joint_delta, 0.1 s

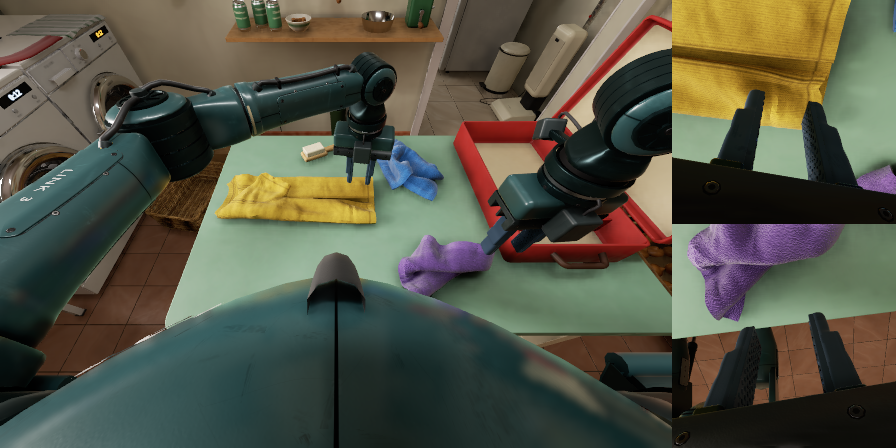R joints 97 72 -88 140 98 -93 64, 291 -245 181, 0 1 -100, 9 -100 -1, 37. L joints 83 -1 -87 61 81 -90 55, 516 -51 97, 1 2 -100, -13 -99 -2, 29. Torso joints 377. Base. Head 0 54. Camera 102 0 495, 58 0 -81, 0 -100 0

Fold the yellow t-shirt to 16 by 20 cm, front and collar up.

R500505501510501500535500 L497482501482496500536501 E501500
